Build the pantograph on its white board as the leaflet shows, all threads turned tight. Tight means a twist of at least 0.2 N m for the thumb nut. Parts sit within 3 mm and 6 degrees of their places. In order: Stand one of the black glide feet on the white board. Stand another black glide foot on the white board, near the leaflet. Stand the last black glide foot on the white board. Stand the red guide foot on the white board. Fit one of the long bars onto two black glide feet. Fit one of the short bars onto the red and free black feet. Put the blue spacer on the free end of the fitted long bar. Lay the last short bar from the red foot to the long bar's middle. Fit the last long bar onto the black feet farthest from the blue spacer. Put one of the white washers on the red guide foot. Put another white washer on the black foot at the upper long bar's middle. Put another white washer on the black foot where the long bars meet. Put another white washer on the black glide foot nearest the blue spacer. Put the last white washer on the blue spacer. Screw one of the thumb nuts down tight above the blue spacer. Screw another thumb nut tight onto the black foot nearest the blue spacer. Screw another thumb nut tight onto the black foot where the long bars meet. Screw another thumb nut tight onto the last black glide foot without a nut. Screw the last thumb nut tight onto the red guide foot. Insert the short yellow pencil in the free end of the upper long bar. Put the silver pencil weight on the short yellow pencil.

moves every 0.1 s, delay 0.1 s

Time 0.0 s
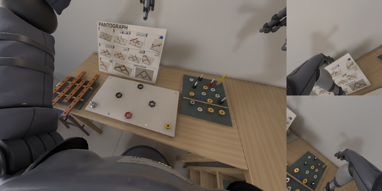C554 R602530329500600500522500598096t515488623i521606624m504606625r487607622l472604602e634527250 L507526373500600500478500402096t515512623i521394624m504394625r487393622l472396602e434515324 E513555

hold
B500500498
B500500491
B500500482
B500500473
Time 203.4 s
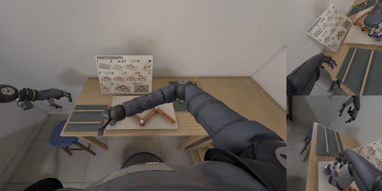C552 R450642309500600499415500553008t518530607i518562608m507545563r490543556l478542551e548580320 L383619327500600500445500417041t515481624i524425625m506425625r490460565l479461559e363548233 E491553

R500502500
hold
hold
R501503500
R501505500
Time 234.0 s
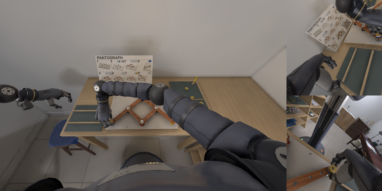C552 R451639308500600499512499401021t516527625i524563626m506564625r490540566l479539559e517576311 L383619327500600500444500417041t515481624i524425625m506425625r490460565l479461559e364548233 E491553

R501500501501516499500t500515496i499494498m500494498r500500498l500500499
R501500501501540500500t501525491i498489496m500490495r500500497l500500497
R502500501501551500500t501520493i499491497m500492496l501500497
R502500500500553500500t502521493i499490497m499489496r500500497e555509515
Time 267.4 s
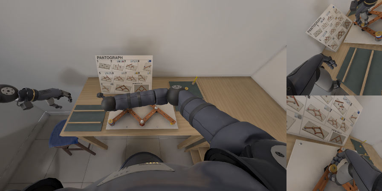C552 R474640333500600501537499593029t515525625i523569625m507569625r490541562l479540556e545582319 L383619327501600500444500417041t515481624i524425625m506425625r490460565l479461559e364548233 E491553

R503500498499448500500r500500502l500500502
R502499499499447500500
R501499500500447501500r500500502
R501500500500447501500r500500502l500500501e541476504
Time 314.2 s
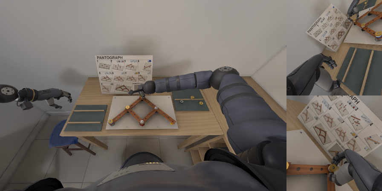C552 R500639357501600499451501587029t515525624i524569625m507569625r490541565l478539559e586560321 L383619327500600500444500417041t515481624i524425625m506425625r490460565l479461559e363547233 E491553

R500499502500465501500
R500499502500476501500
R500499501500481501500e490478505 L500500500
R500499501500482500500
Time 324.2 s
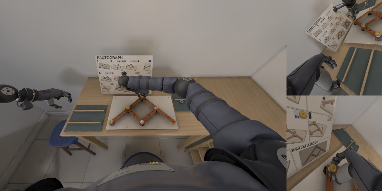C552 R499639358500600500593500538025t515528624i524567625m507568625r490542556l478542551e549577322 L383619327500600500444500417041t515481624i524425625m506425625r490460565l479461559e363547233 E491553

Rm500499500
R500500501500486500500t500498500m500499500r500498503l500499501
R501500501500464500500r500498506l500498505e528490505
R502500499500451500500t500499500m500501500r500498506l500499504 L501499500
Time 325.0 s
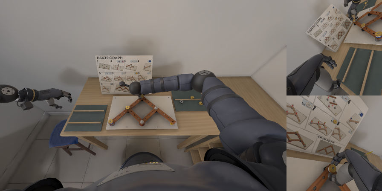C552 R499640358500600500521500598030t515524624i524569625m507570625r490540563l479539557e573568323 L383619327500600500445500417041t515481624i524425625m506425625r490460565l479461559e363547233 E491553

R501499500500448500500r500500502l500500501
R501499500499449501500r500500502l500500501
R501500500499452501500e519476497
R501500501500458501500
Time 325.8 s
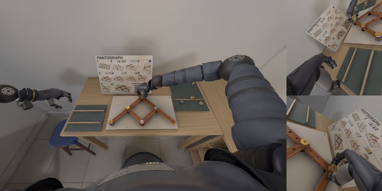C552 R500640358500600500415500552030t515524624i524569625m507570625r490540566l479539560e584548323 L383619327500600500444500417041t515481624i524425625m506425625r490460565l479461559e364547233 E491553

R500499502500483500500e500504500
R500500501500481500500e510527496
R501501500500476500500e512539493
R501500500500473500500e505540493
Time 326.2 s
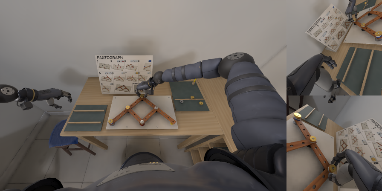C552 R500639358501600500403501526030t515524624i524569625m507570625r490540566l479539560e586556322 L383619327500600500445500417041t515481624i524425625m506425625r490460565l479461559e364547233 E491553

R501500500500473500500e497536495
R500500500500467500500t500502500i500499500m500499500e486535497
R499500501500457500500t501511498i499495499m499495499r500500499l500501498
R500501501500449500500t500505500i500495500m500495500r500500501l501500500
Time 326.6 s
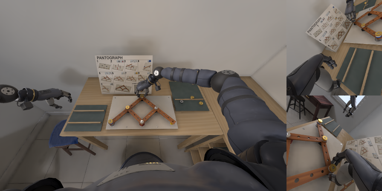C552 R500640358501600500402501478028t515525624i524568625m507569625r490540566l479539560e579571321 L383619327500600500445500417041t515481624i524425625m506425625r490460565l479461559e363547233 E491553

R499500500500447500500t500503500i500495500m500496500
R499499500500458500500t499501500i500499500m500499500r500500501l500500501
R500499500501478500500t500514496i499495498m500496498r500500498l500500498
R501499500501504499500t502525491i499491497m499491496r500500497
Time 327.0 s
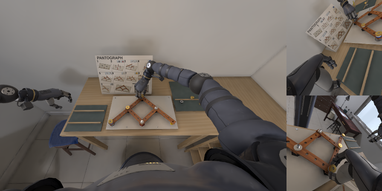C552 R500640358499600499437499422022t516528624i524565625m506565625r490540566l479539560e562572323 L383620327500600500445500417041t515481624i524425625m506425625r490460565l479461559e364547233 E491553

R502500500500531499500t501519493i499493497m500493497r500500497l501500497e537499496
R501500499500548499500t502518494i499492498r500500497l501501497
R501499498500552500500t503519493i498490497m500493497r500500497
R500499498500547501500t504523491i498488496m499490496r500500497l500500498e542487491
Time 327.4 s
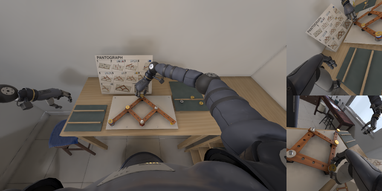C552 R500639359501600500408501462018t514532623i524565625m506565624r490540562l479540556e580572320 L383619327500600500444500417041t515481624i524425625m506425625r490460565l479461559e363547233 E491553

R500499499501538500500r500500497l500500498e527474497
R499499499501531500500t505525491i498486496m500488496l500500498e511466504
R499499499500528500500r500501497l500501498e503460506
R500499499500526500500
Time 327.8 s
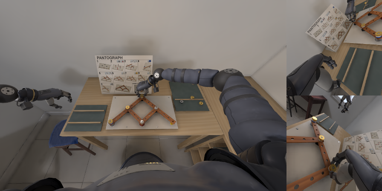C552 R500640358501600500401501517017t514532623i523565625m506564624r490540559l479540553e587558321 L383619327500600500445500417041t515481624i524425625m506425625r490460565l479461559e363547233 E491553

R500499499500523500500t504522492i499488497m499491497r500501498l500501498e493469505
R500499499500521500500t505524491i498487496m499490496r500501498
R500500498500520500500t505525490i498486496m499489496l500501499
R499500499499520500500i497486495r499501499
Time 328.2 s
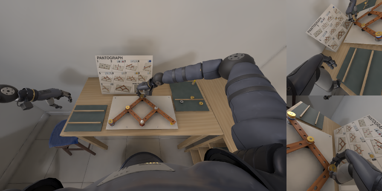C552 R500640358501600500413501549017t515532624i524565625m506564625r490541557l478541551e585551322 L383620327500600500444500417041t515481624i524425625m506425625r490460565l479461559e364547233 E491553

R499500499499525500500r499502499
R500500499500534500500e502524497
R500500499500542500500
R499500500500549500500e481524503
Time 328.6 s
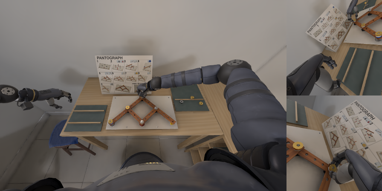C552 R499640358500600499441501581017t515532624i523565625m505563624r490543556l478542551e585560321 L383619327500600500444500417041t515481624i524425625m506425625r490460565l479461559e363547233 E491553

R499500500500553500500
R499499500500554499500e461519507
R499500500500554499500
R499500501500555499500e453517503
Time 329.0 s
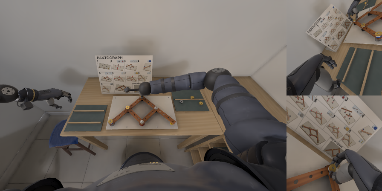C552 R499640358499600500516500599017t515532624i523565625m505563624r490543556l478542551e570569324 L383619327500600500445500417041t515481624i524425625m506425625r490460565l479461559e363547233 E491553

R499499501499555499500t504521493i499488497m500492497
R500499501499554499500t501508498i500496499m500497499
R500500501499552499500t500499500i500501500m500501500
R500500500499534499500t501499500i500503500m500502500e473507496
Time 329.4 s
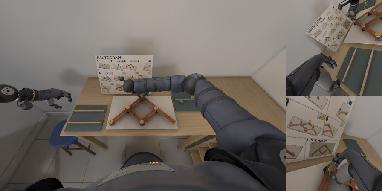C552 R499640359499600501583500556019t514530624i523565625m505563625r490543556l478542551e552576322 L383619327500600500445500417041t515481624i524425625m506425625r490460565l479461559e363547233 E491553

R500500499499513500500t502498500i500504500m500503500
R501500499499503500500t502497500i500504500m500503500
Ri500502500
Rt500497500r500500501l500500501
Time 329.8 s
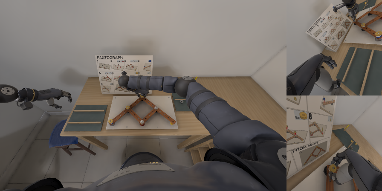C552 R499639358500600500593500538026t515527624i523569625m505567625r490543556l478542551e549576322 L383619327500600500444500417041t515481624i524425625m506425625r490460565l479461559e363547233 E491553

Rm501501500r500498504l501498503
R500500499500490500500t500498500r500499503l501498505
R501500500500469500500m501501500r500498506l500499503
R502500500500453500500r500499505l500500502
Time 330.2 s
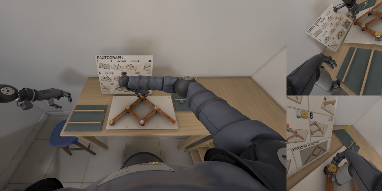C552 R499640358500600500587500550029t515525624i523569625m506569625r490541559l479540555e554575323 L383619327501600500444500417041t515481624i524425625m506425625r490460565l479461559e364547233 E491553

R502500499500448500500r500500504l500500502e542483504
R501499499500447500500r500500502
R500499499500447500500r500500502l500500502e544480499
R501500499499448500500r500500502
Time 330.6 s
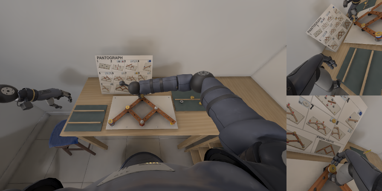C552 R499640358500600500525500597030t515525624i523569625m506569625r490541564l478540557e572568324 L383619327500600500444500417041t515481624i524425625m506425625r490460565l479461559e363547233 E491553

R501500499499448501500r500500502l500500502e539481494
R501500500500449501500l501500501
R501500501500451501500
R501500501499456501500l501499501e509473500
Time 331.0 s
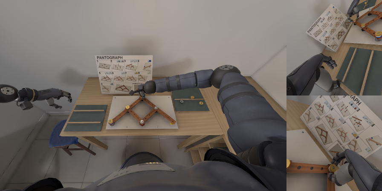C552 R499640358501600500448501586030t515525624i523569625m506569625r490540566l478540559e586559321 L383619327500600500444500417041t515481624i524425625m506425625r490460565l479461559e363547233 E491553

R500499502500468501500
R499498502500478501500
R500500500499481500500
R501499501500482500500
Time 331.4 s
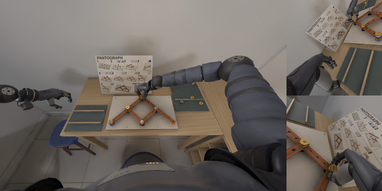C552 R499640358500600499415501553030t515525624i523569625m506569625r490540566l479539560e584549323 L383619327500600500444500417041t515481624i524425625m506425625r490460565l479461559e364547233 E491553

R501499502501483500500e500501500
R500500501500481500500
R501501500500477500500e511536494
R500500500500474500500e507541493
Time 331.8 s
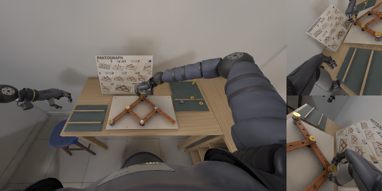C552 R500640358501600500404501527030t515525624i523569625m506569625r490540566l479539560e586556322 L383619327500600500444500417041t515481624i524425625m506425625r490460565l479461559e364547233 E491553

R501500500500473500500e501538493
R500499500500469500500t500501500e489536496
R500500500500459500500t500509498i500495499m500496499r500500498l500500499
R500501501500450500500t500504500i501495500m500495500r500500499l500501500
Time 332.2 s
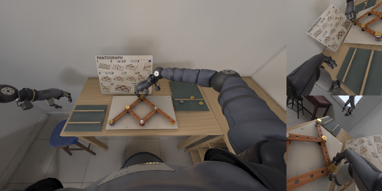C552 R500640358501600500402501482029t515525624i523569625m506569625r490540566l479539560e580571321 L383619327500600500445500417041t515481624i524425625m506425625r490460565l479461559e363547233 E491553

R499500501500447500500r500499500l500500501
R499500500500454500500t500498501i500501500m500501500r500500501l500500501
R500499500500473500500t501510497i499496498m500496498r500500499l500500499
R501499500500499499500t502521493i498491497m500492496r500500497l501500497
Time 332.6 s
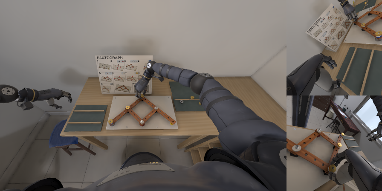C552 R500640358500600500437499423023t515528624i524566625m506566625r490540566l478539560e561572323 L383620327500600500445500417041t515481624i524425625m506425625r490460565l479461559e364547233 E491553

R502500500501527499500t502524491i498489497m499490496r500500497e533499497
R502500499501546500500t501515495i499493498m500494498r500500497l501501497
R502499499500551500500t502518494i499490497m500491497r500500497
R500499499500548500500t503521493i499488497m500489497l501500498e543488491
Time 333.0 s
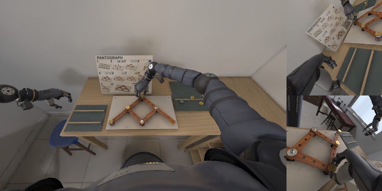C552 R500640359501600500409501458018t515531623i523565625m506565624r490540562l479540556e579572321 L383619327500600500444500417041t515481624i524425625m506425625r490460565l479461559e363547233 E491553

R500500499500540500500t504523491i498488496m499487495r500500497l500500498e529477497
R500500499500532501500l500500498e517470501
R500500499501528500500t504525491i498488496m500487495r500501497l500500498e507463504
R501499499501527500500m500488496l500501498e499462506
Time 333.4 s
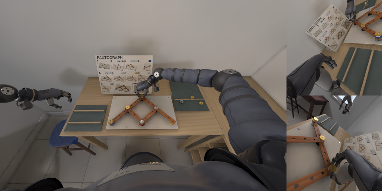C552 R500640358501600500401501514017t514531623i524564624m505564624r490540559l479540554e587559321 L383619327500600500445500417041t515481624i524425625m506425625r490460565l479461559e363547233 E491553

R501500499500525500500e497474504
R500500499499523500500i497487496m500488495r500501498l500501498
R500500499499522500500
R500500499500522500500
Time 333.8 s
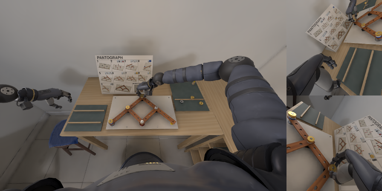C552 R500640358501600500413501548017t514532623i524564625m506564625r490541557l478541552e586553322 L383619327500600500444500417041t515481624i524425625m506425625r490460565l479461559e364547233 E491553

R500500499500528500500t505524491r499502499l500501499
R500500499500537500500
R499500499500544500500e489526500
R499500500500549500500
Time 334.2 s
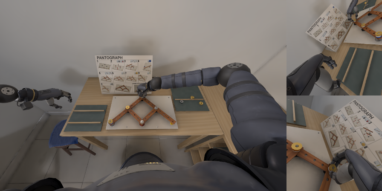C552 R499640358500600500445500583017t515532623i524564625m506564625r490543556l478542551e586563321 L383619327500600500444500417041t515481624i524425625m506425625r490460565l479461559e363547233 E491553

R499500500500553500500e467521506
R499500500500555499500
R499500500499554499500e454518505
R499500500499554500500
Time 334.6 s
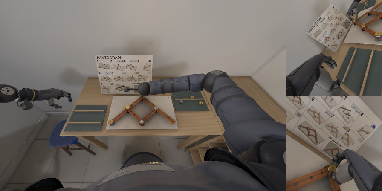C552 R499640358499600500520500598017t515531624i524564625m506563624r490543556l478542551e570571323 L383619327500600500444500417041t515481624i524425625m506425625r490460565l479461559e363547233 E491553

R499500501500554499500t503518494i499490497m500492497
R499500501499554499500t501505498i500497499m500497499e453516496
R499500500499550499500t501499500i500501500m500501500
R499500499499530499500t501498500i499503500m500502500
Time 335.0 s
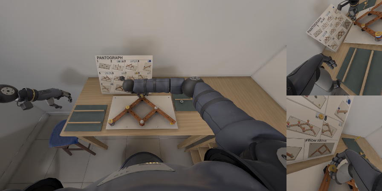C552 R499640359499600501585500553018t514530624i524563625m506564625r490543556l478542551e551579321 L383619327500600500445500417041t515481624i524425625m506425625r490460565l479461559e363547234 E491553

R501500498t502497500i499504500m500503500
R502500498499502500500t501497500i500504500
R501500499m500502500
Rt500498500i500501500m500501500r500498502l500499502
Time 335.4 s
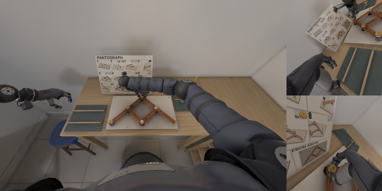C552 R499640358500600500593500538026t515527624i524568625m506568625r490543556l478542551e549579321 L383619327500600500445500417041t515481624i524425625m506425625r490460565l479461559e363547233 E491553

R500500500500495500500t500498500m500501500r500499504l500499503
R500500500500475500500r501497505l501498506
R501500500500456500500r500499506l501499503e535486506
R502500499500449500500t500499501i500501501l501498504
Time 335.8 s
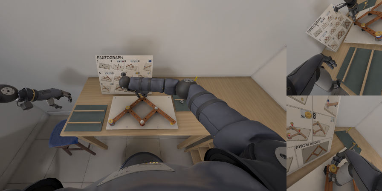C552 R499640358500600500580500560028t515525624i524569625m506569625r490540560l478540555e558577322 L383619327501600500444500417041t515481624i524425625m506425625r490460565l479461559e364547233 E491553

R502500499500447500500r500500504l501499503e544482503
R501500499499447500500r500500502
R500499499499448500500r500500502l500500502e544481497
R500499500500448501500
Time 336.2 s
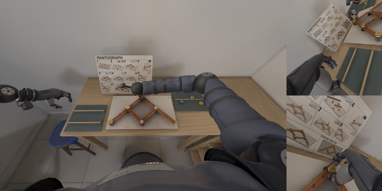C552 R499640358501600500511500599030t515524625i524570626m506569625r490540565l479539558e576569322 L383619327500600500444500417041t515481624i524425625m506425625r490460565l479461559e363547233 E491553

R501500500500448501500r500500501l500500501e537481493
R502500500499448501500
R501500500499451501500e511469501
R500499502500463501500
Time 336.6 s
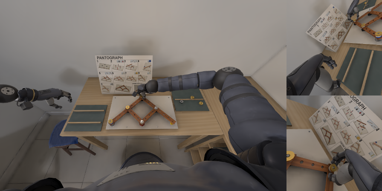C552 R499640357501600499437501577030t515524625i524570626m506569625r490540566l478539559e587558321 L383619327500600500445500417041t515481624i524425625m506425625r490460565l479461559e363547233 E491553

R500498502500476501500
R500499501500481501500e490479505
R500499502500481500500e491483504
R501499502500481500500e498503501
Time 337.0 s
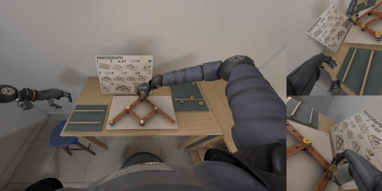C552 R500640358500600500412500547030t515524625i524570626m506569625r490540566l479539559e584550323 L383620327500600500444500417041t515481624i524425625m506425625r490460565l479461559e364547234 E491553

R500501501500479500500e506524497
R500500500500476500500e508536494
R501500500500474500500e504538493
R501500500500473500500e496534495
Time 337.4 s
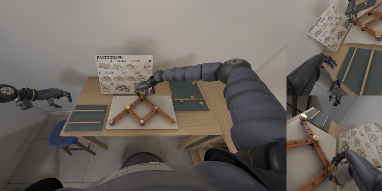C552 R500640358501600500401501515030t515524625i524570626m506569625r490540566l479539559e586562321 L383619327500600500445500417041t515481624i524425625m506425625r490460565l479461559e363547233 E491553

R500500500500467500500t500503499i500497499e485535497
R500500500500457500500t501509498i500494498m500497499r500500499l500500499
R500501500500450500500t500505500i500494500m500496500r500500501l501500500
R499500501500447500500i500499501
